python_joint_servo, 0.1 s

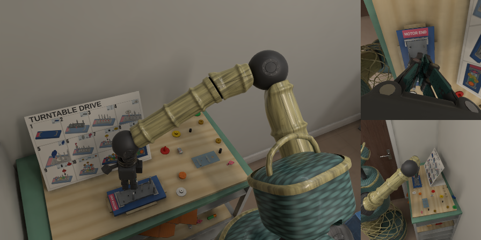R joints 131 0 65 108 -53 -60 18, 514 237 101, 0 -1 -100, 94 -34 0, 3. Torso joints 483. Camera -80 359 1059, 63 -32 -71, -37 -92 8
arm.servo_j([2.282, -0.007, 1.134, 1.886, -0.919, -1.041, 0.315])
arm.gripper.move(0.003)
torso.move(0.483)

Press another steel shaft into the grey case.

arm.servo_j([2.280, -0.009, 1.130, 1.888, -0.922, -1.036, 0.316])
arm.gripper.move(0.000)
